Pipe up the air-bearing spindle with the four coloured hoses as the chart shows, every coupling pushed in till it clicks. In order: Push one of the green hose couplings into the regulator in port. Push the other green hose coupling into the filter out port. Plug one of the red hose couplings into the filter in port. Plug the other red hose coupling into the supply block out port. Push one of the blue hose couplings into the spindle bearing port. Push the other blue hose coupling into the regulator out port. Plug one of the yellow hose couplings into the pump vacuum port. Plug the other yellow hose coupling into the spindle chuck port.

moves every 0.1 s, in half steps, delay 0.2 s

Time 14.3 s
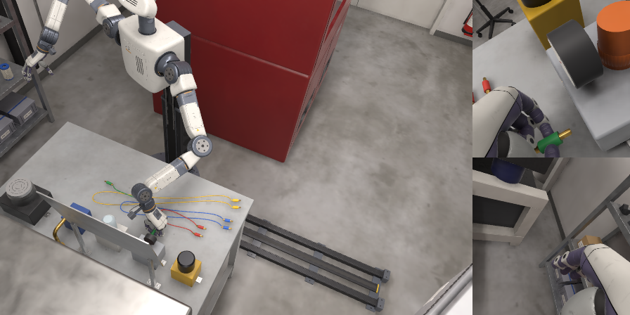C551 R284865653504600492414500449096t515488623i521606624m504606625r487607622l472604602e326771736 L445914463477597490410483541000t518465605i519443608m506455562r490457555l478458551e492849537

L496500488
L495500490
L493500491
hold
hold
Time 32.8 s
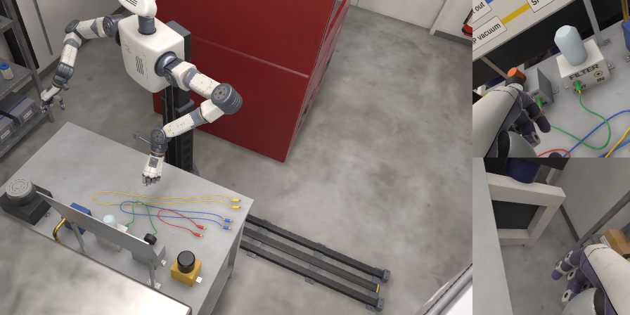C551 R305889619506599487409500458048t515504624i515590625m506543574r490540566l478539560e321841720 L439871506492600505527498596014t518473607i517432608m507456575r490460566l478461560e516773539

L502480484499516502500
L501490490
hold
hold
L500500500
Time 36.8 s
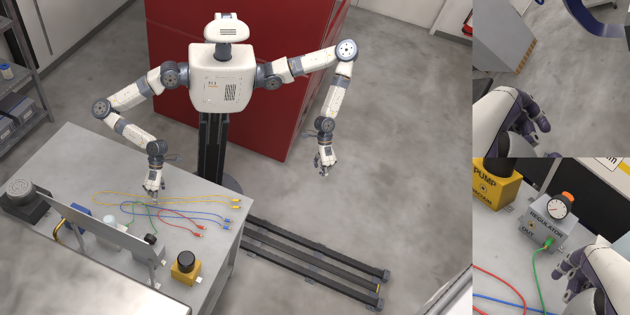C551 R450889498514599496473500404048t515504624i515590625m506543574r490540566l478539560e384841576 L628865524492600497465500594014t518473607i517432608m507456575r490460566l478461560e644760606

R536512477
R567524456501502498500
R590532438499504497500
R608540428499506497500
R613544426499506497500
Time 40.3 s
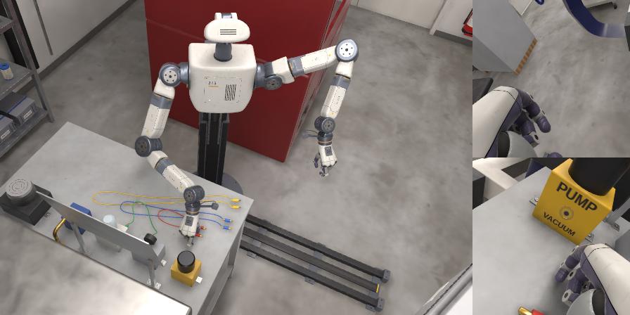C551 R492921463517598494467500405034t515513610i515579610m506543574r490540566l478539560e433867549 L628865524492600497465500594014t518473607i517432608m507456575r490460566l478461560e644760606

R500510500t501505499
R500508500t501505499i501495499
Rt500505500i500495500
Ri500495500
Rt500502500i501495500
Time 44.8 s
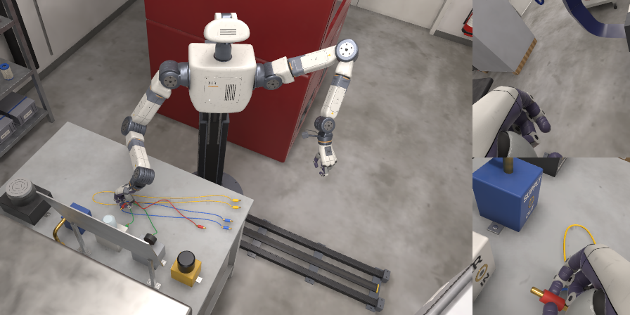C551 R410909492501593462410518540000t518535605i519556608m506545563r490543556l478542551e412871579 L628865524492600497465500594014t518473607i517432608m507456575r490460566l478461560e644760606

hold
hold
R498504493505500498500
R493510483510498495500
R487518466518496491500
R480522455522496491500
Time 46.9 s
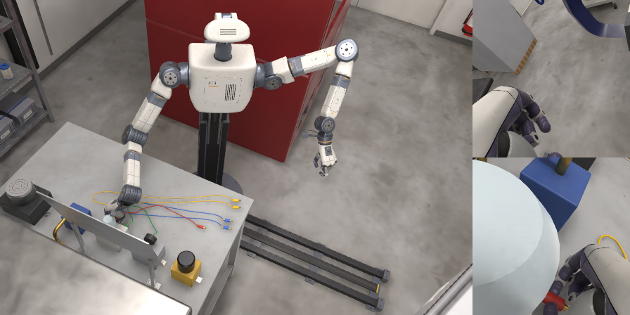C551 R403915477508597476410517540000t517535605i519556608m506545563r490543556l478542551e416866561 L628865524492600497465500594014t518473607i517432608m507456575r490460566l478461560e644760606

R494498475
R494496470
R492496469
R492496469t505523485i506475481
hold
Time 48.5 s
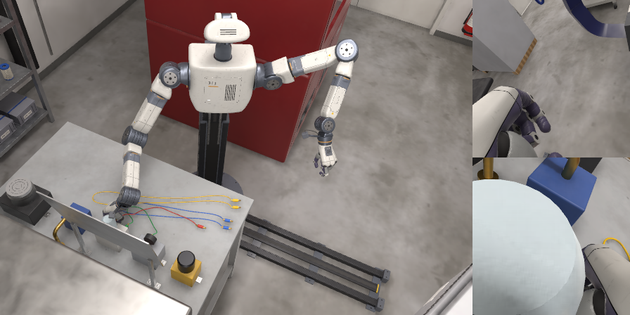C551 R402914474508597476410517540000t517535605i519557608m506545563r490543556l478542551e417865559 L628865524492600497465500594014t518473607i517432608m507456575r490460566l478461560e644760606

Rt500499500i500501500
R502500501t500497500i499502499e494496500
R502500501t500495501i498504499
R501496503t499490500i498510498m500499505r500498504l500498504
R510486514t500493500i499510498m500498507l500499503
R522474529t500498500i499505500m500499508r500498507l501498506
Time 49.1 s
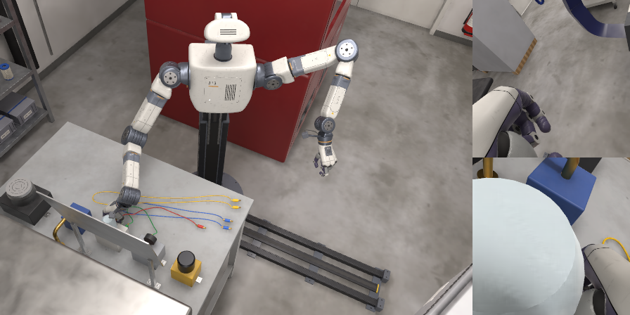C551 R402914475508597476410517540006t517532606i518560608m506545563r490543556l478542551e416865559 L628865524492600497465500594014t518473607i517432608m507456575r490460566l478461560e644760606

R550462550501490503500m500500506r500500504l500500503
R577454565501478503500i500498501m500501504r500500504l500500503
R597456573503464503500l500500502
R605464569503452503500r500500502e481510555
R606476559502444505500m500500501r500500502e480504544
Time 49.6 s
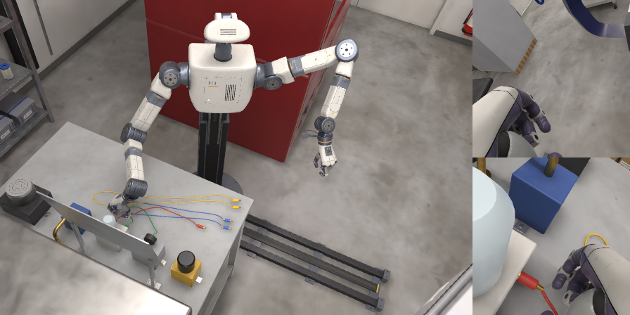C551 R410908483508597477408516535014t517526606i517568608m506543573r490541563l478540557e414867566 L628865524491600497465500594014t518473607i517432608m507456575r490460566l478461560e644760606

R604482547502438505500l501500501e482498534
R602488536502436505500r500499501e488498521
R598490528500436506500e490496511
R599494520500436506500l500499501e491496501
R596494511498436506500
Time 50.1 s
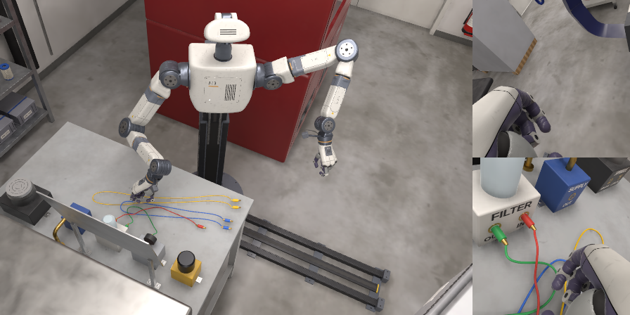C551 R434901497513598483401512492014t517527606i517567608m506543574r490541566l479540559e410868576 L628865524491600497465500594014t518473607i517432608m507456575r490460566l478461560e644760606

R594496499499436504500
R592498492498436506500
R593500484496436505500
R593502476496436505500
R594506468497436503500e512492460
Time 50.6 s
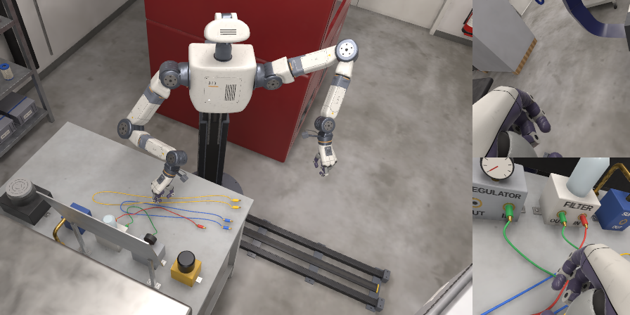C551 R457900499515598489418506443014t517527606i517567608m506543574r490540566l479539560e410868574 L628865524492600497465500594014t518473607i517432608m507456575r490460566l478461560e643760606

R595508459495438502500e517492453
R596512451495442502500
R591516445496450501500
R571518455498466499500
R547518468
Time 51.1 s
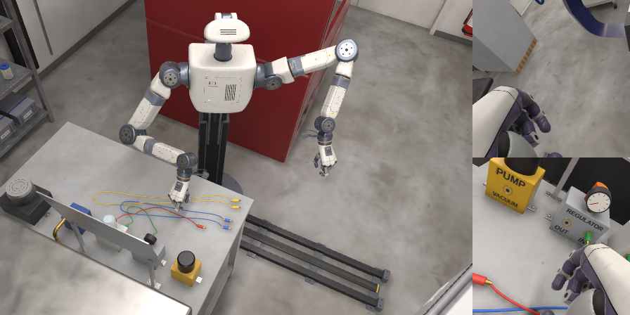C551 R480902492515599494457501410014t517527606i517567608m506543574r490540566l479539560e414867564 L628865524492600497465500594014t518473607i517432608m507456575r490460566l478461560e643760606

R522514485498496499500
hold
hold
hold
hold
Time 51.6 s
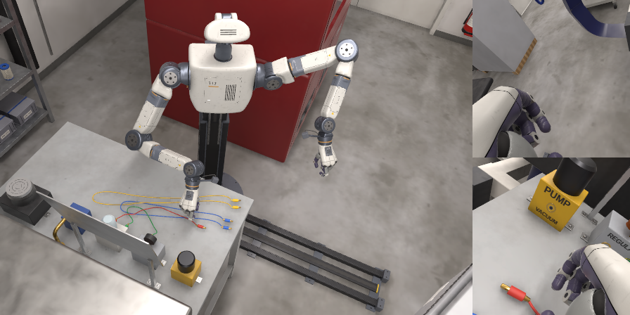C551 R490905485516599495471500404014t517527606i517567608m506543574r490540566l479539560e421868559 L628865524492600497465500594014t518473607i517432608m507456575r490460566l478461560e643760606

R512510485
R525524473
R533550467501500498500
R530572470
R520576479e530510498
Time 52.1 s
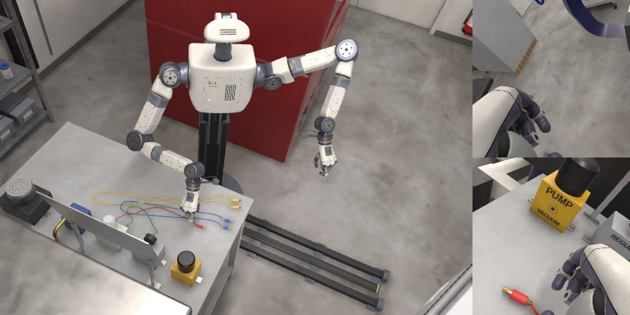C551 R492907483516599495471500404014t517527606i517567608m506543574r490540566l479539560e423868558 L628865524492600497465500594014t518473607i517432608m507456575r490460566l478461560e643760606

R512564489e521508501
R503546497e512504502
R502528501
R500512500
R500506500
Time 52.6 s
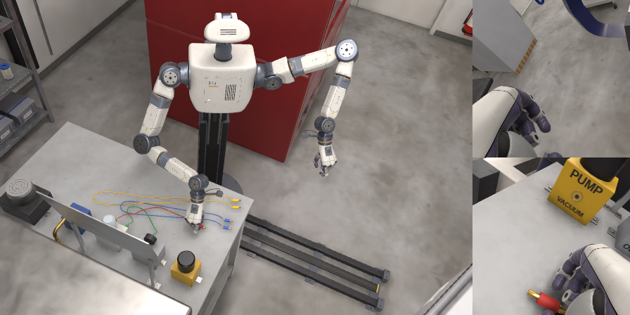C551 R497922479517598495471500404014t517527606i517567608m506543574r490540566l479539560e430871557 L628865524492600497465500594014t518473607i517432608m507456575r490460566l478461560e644760606

hold
hold
hold
Rt501505500i501495500
hold
Rt500504500i500495500
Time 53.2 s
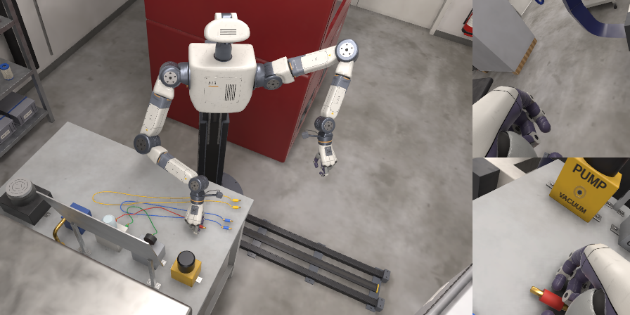C551 R497924478517598495471500404014t517527606i517567608m506543574r490540566l479539560e431871557 L628865524492600497465500594014t518473607i517432608m507456575r490460566l478461560e644760606

Rt500502500i501495500
Rt500502500i501495500
Rt500502500i501494500
Rt500503500i500494500
Rt500505498i500494497r500500499l500500499
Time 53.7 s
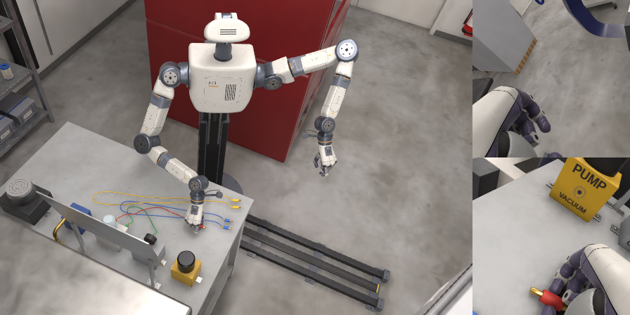C551 R497924479517598495471500404005t518532607i519559608m506543574r490540566l479539560e431871557 L628865524491600497465500594014t518473607i517432608m507456575r490460566l478461560e644760606

Rt502515491i503486490m500500497r500500497l501500498
Rt503524484i505479482l501500497
Rt504525483i506477482m500500497r500500497
Rt503525484m500500497r500500497l501500497
Rm500500497r500500497
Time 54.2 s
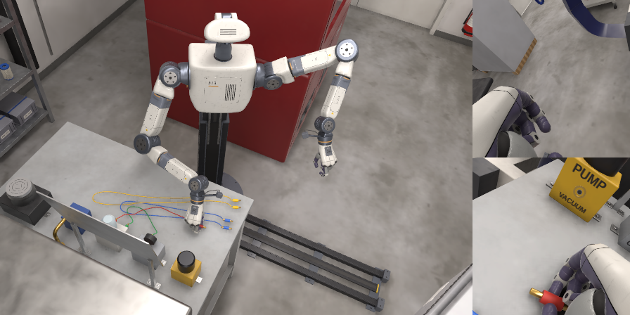C551 R497924478517598495471500404001t518534605i519556607m506544572r490540564l479539558e431871557 L628865524492600497465500594014t518473607i517432608m507456575r490460566l478461560e644760606

Ri506476482m500500497r500500497l501501498
Rm500500497r500500497l500500498
R500496500
R490482503m500500497r500501498l500500498
R476466508500502500500
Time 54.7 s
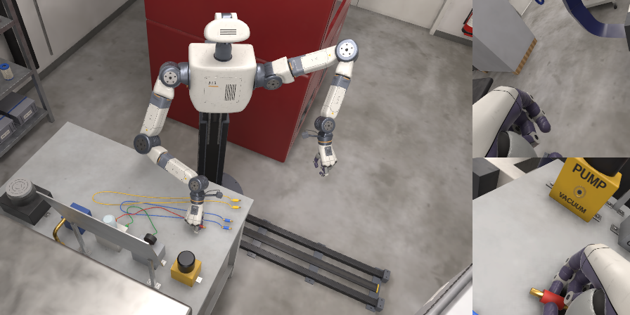C551 R497924479517598495471500404000t517535605i519557608m507544567r490540560l479539554e431871557 L628865524492600497465500594014t518473607i517432608m507456575r490460566l478461560e644760606

R442454520501514498500
R408450531501526496500m500501498r499501499l500501499
R382454539502540494500e425486545
R377464541502548494500e428484549
R375474541503554492500i506476481r500501499l500501499
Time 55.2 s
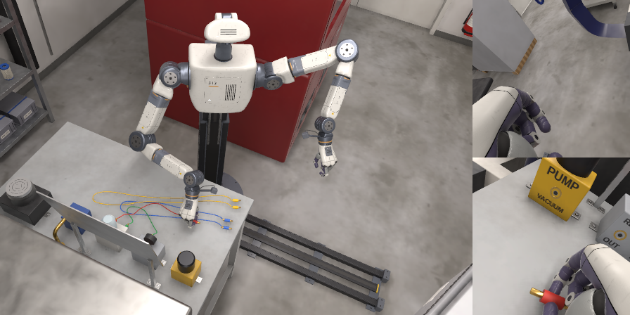C551 R487916481518598494463501407000t517535605i518557608m507544564r490541558l479540552e423869561 L628865524491600497465500594014t518473607i517432608m507456575r490460566l478461560e644760606

R378480540503556492500
R378484540503558492500
R380486540501558492500r500501499l500501500
R380490538499558491500e456480552
R380492538498558493500e459478549
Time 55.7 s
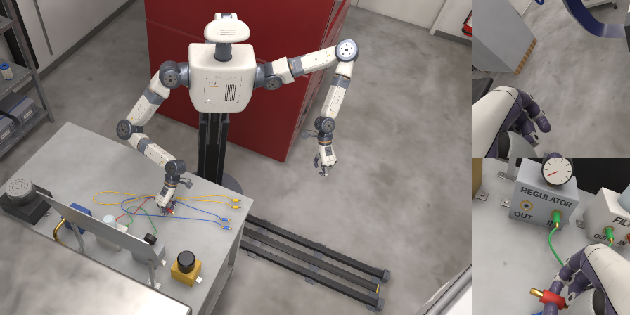C551 R458909490520597487428505430000t517535605i519557608m507545563r490542556l478541551e408866574 L628865524491600497465500594014t518473607i517432608m507456575r490460566l478461560e644760606

R380492538498560493500e462478548
R381494536498560493500e468482548
R384494535496558494500e473482546
R382496535496558494500e478482545
R380498534496558494500e481484542
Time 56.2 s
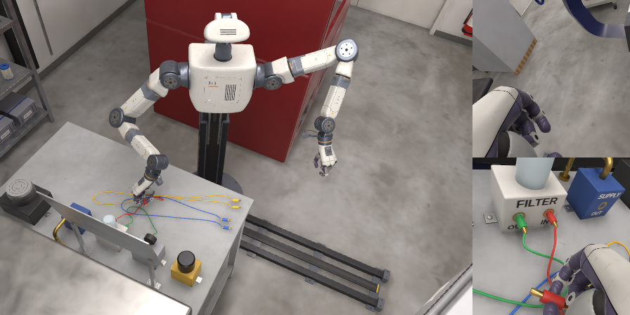C551 R430907499518596477405511471000t517535605i519557608m507545563r490543556l478542551e398861586 L628865524491600497465500594014t518473607i517432608m507456575r490460566l478461560e644760606

R378500533496558494500e484486539
R377502531495556496500e488488534
R374502527494552498500e490488528
R376506522494546498500e491488520
R380510515496536499500e490490511
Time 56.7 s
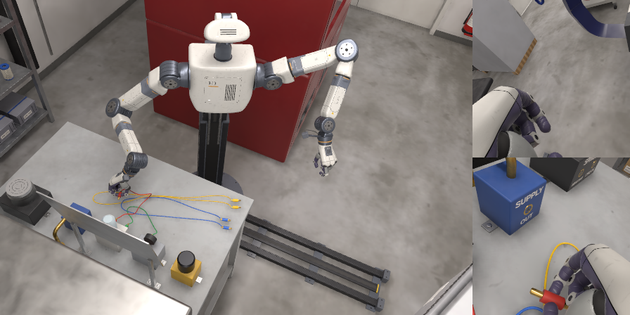C551 R401906506509594466403516517000t517535605i519557608m507545563r490543556l478542551e394858596 L628865524491600497465500594014t518473607i517432608m507456575r490460566l478461560e644760606

R408512502498522499500e492492499
R441512492
R474506491
R491502495
hold
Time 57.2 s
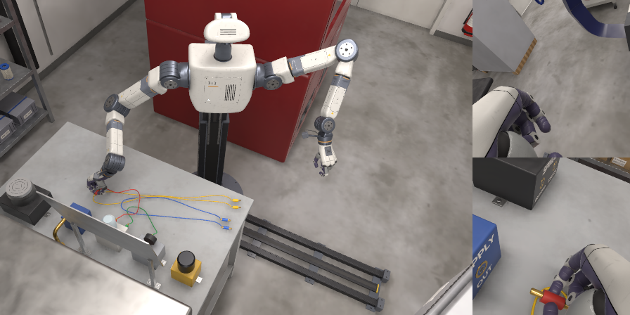C551 R376909508501593462410518541000t517535605i519557608m507545563r490543556l478542551e391855598 L628865524492600497465500594014t518473607i517432608m507456575r490460566l478461560e643760606

hold
hold
R496506492504502499500
R493512483510504497500
R486520467515506493500
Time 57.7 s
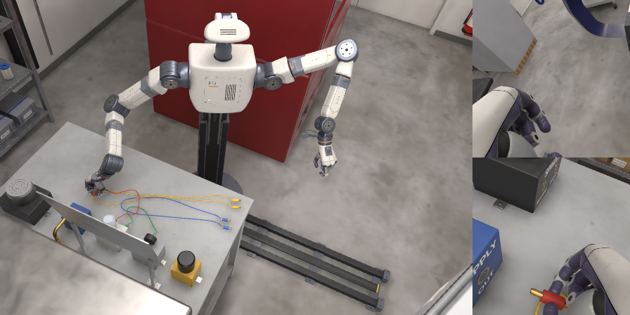C551 R375909507501593462410518541000t517535605i519557608m507545563r490543556l478542551e391855597 L628865524492600497465500594014t518473607i517432608m507456575r490460566l478461560e643760606

R480524455519508490500
R476522447516506491500
R478518450
R484510462
R489504477
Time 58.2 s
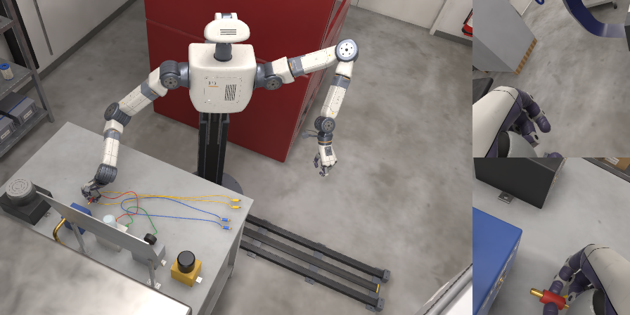C551 R372913499505596473413518547000t517535605i519557608m507545563r490543556l478542551e394857584 L628865524492600497465500594014t518473607i517432608m507456575r490460566l478461560e643760606

R493500485
R493500489t504523485
R495500490
R498500489
R496498486
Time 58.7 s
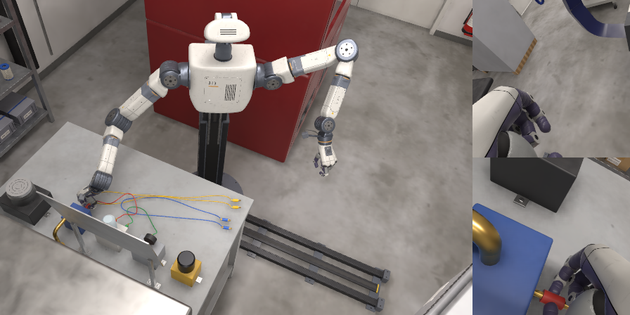C551 R369915493505596474413517547000t517535605i519557608m507545563r490543556l478542551e397857576 L628865524492600497465500594014t518473607i517432608m507456575r490460566l478461560e643760606

R496498482
R493498476
R492498469500500500500
R494498470
R494496470
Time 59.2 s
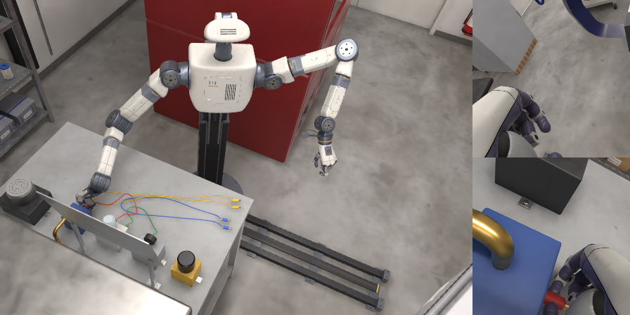C551 R368915491505596474414517547000t517536605i518557608m507545563r490543556l478542551e398857573 L628865525491600497465500594014t518473607i517432608m507456575r490460566l478461560e643760606

R494498475
hold
hold
R498498480
hold
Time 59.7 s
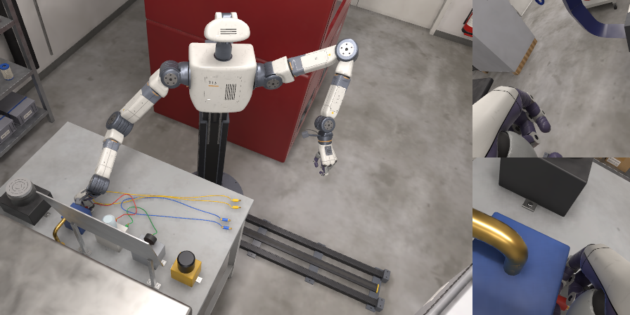C551 R367915489505597475414517548000t514536605i518557608m507545563r490543556l478542551e399857571 L628865525491600496465500594014t518473607i517432608m507456575r490460566l478461560e643760606

R499498485
R502498494
R502500501
R502500505t506523484
R502500505e493494508
hold
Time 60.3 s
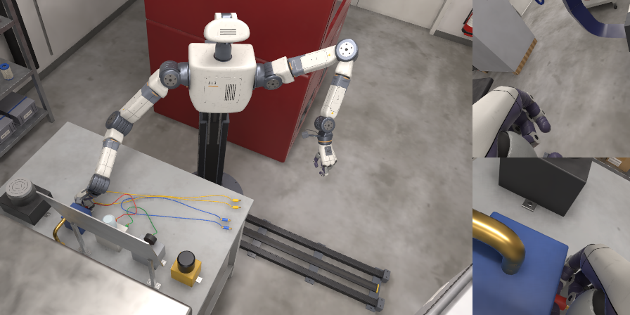C551 R367915489505596474414517548000t516536605i518557608m507545563r490543556l478542551e398857572 L628865524492600497465500594014t518473607i517432608m507456575r490460566l478461560e643760606

R503500503
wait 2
Rt502513493i503486492
R501500503t499500500i500499500
Rt500498500i500502500
R501500503t500496500i500503499
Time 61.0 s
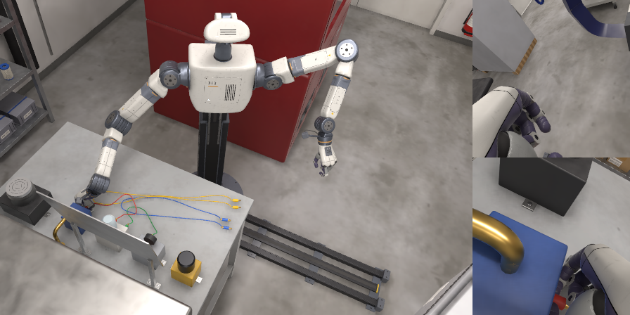C551 R368915490505596474414517547000t516536605i518557608m507545563r490543556l478542551e397856573 L628865524492600497465500594014t518473607i517432608m507456575r490460566l478461560e644760606

Rt500490500i499510499m500499503r500499502l500499501
R501496503t499477504i497524501m500500506r500497503l501498505
R511486510t499479512i497528514m500500506r500498506l500499503
R528476523t499481517i498519516m500500506r500499504l501498504
R564464535500494500500m500499505l501498503
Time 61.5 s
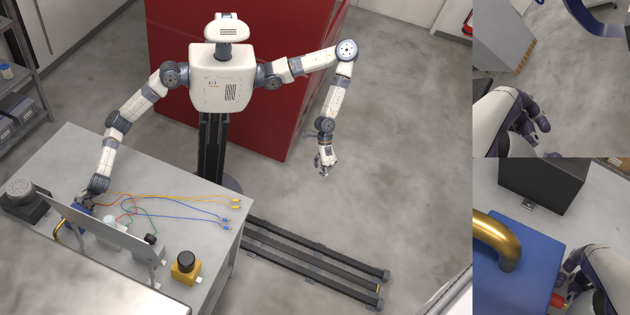C551 R368914490505596474414517547028t516518609i516576610m507544567r490540558l478540554e397856573 L628865524492600497465500594014t518473607i517432608m507456575r490460566l478461560e644760606

R597460545500486500500m500499504r500500502
R620462545501474503500r500500502l500500502e490504554
R630470542503464503500r500500502e491502543
R634476535503454503500r500500502l500500502e495502532
R634482528503450503500r500500502e501504522
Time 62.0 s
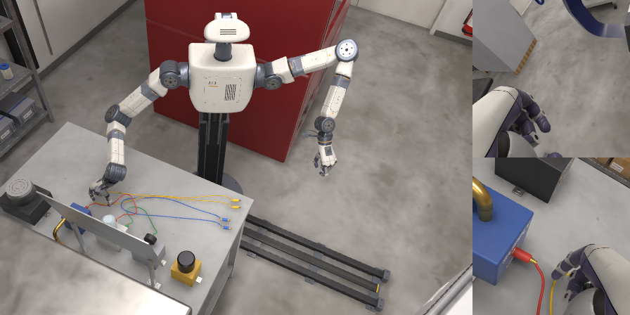C551 R387906499506596475409516537047t515504624i515590625m507543574r490540563l479539558e395857583 L628865524491600497465500594014t518473607i517432608m507456575r490460566l478461560e644760606

R632486521503448503500r500500502l500500501e504506508
R634488518503446503500e508508496
R631490512501444503500e513512488
R631492506501444503500e519516481
R631494502501444504500e525518471
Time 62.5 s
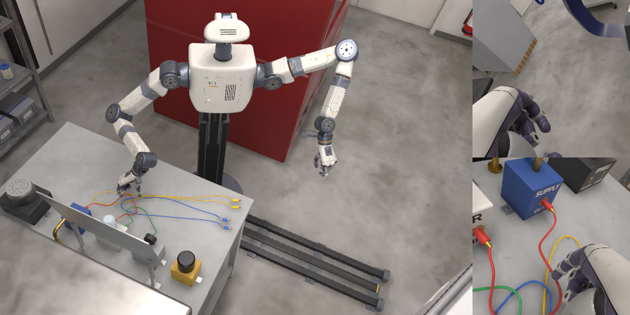C551 R418902506512597481401512498047t515504624i515590625m507543574r490540566l478539559e395858587 L628865524492600497465500594014t518473607i517432608m507456575r490460566l478461560e643760606

R629494495501444504500e530520464
R627496490499444504500e534522459
R626498485499442504500e539524456
R627500481497442503500e545522452
R627500477497442503500e548520449
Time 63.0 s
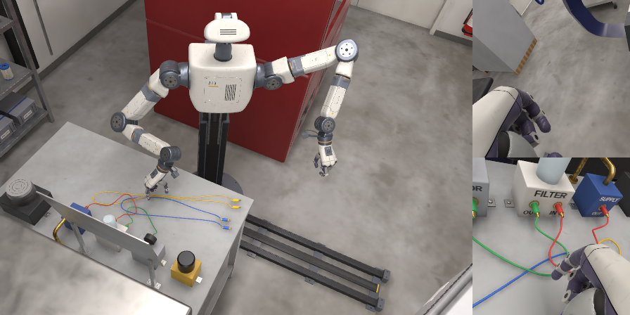C551 R449901506516598487412508453047t515504624i515590625m507543574r490540566l478539559e402863580 L628865524492600497465500594014t518473607i517432608m507456575r490460566l478461560e644760606

R625500470497444503500e552516444
R625500464497444503500e557512442
R625502459497446503500e559508442
R626504455497444503500e562506439
R625506451496446501500e564502438
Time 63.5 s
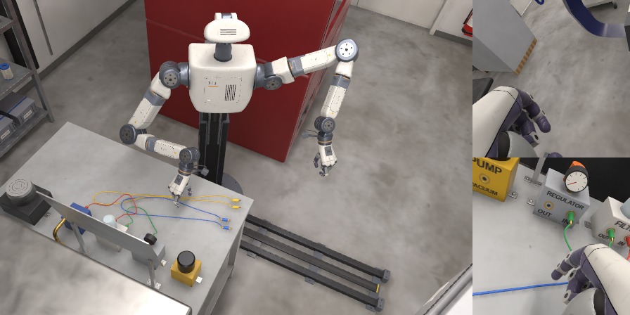C551 R479901500517598493442504418047t515504624i515590625m507543574r490540566l478539559e414867567 L628865524492600497465500594014t518473607i517432608m507456575r490460566l478461560e643760606

R625508447496450501500e566498439
R622512443496458501500e574496441
R610514446497466501500e576494448
R585516458498480499500e563496465
R554516473e543500479
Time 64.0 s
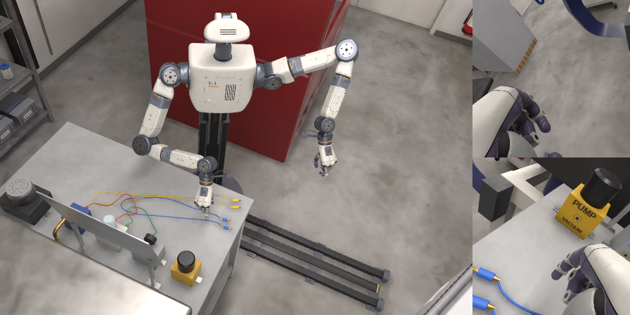C551 R509903488516599497479500402047t515504624i515590625m507543574r490540566l478539560e430868553 L628865524492600497465500594014t518473607i517432608m507456575r490460566l478461560e644760606

R524512487e522502493
hold
hold
hold
hold
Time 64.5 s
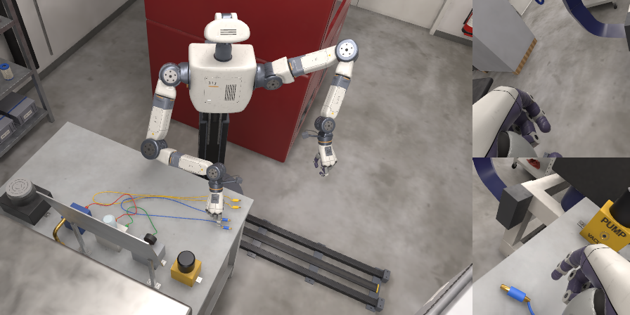C551 R519905484517599497485500401047t515504624i515590625m507543574r490540566l478539559e440867547 L628865524492600497465500594014t518473607i517432608m507456575r490460566l478461560e643760606

R510506484
R518512466
R528530451
R531546447
R525554460
